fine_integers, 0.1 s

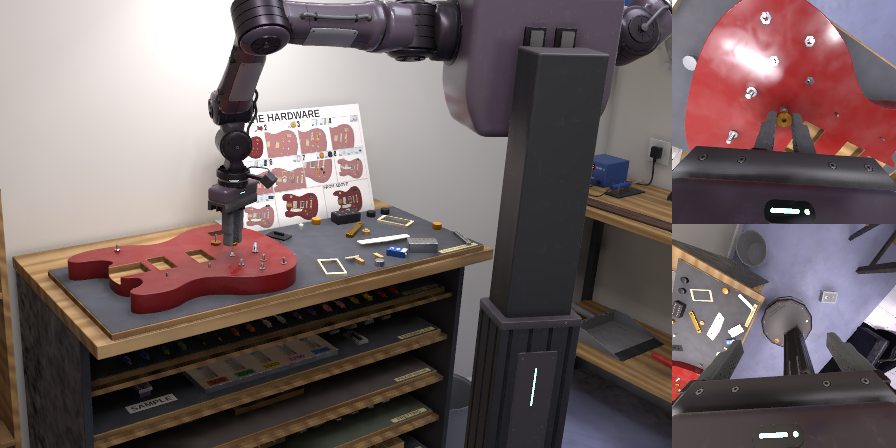R 305 -190 439, 0 1 -100, -51 -86 0, 110. L 209 542 97, 0 0 -100, -74 67 0, 19. Base. Camera -1466 696 714, 92 -21 -32, -20 -98 5
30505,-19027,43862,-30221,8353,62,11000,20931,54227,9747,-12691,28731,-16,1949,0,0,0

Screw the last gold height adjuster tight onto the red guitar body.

30512,-19024,43858,-30219,8353,62,11000,20940,54283,9151,-12690,28727,-9,0,5,-1,0
